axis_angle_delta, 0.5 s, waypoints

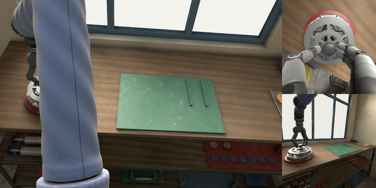R 793 140 122, -1 -1 -100, 61 -79 0, 50, tips 0 -37 177, 15 35 178, -15 35 178. Base. Camera -4 -320 986, 67 1 -74, 9 -99 7

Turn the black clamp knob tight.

position: 0.0 0.0 0.0; rotation: -0.01 0.03 -1.00 2.0; gripper: 4.1; thumb: 0.0 0.5 0.0; index: 0.0 -0.5 0.0; middle: 0.0 -0.4 0.0
base: 0.0 0.0 0.0
